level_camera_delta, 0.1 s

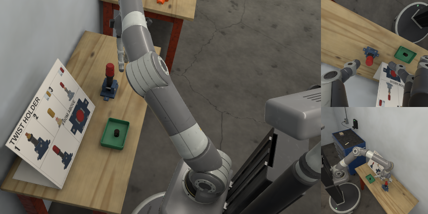R -26 833 970, 0 100 0, 22 0 -98, 79, tips 0 -52 176, 30 122 159, 0 50 178, -30 124 157. Base. Camera 1917, 12 77 63, 99 -15 0

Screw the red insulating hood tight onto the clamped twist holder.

done
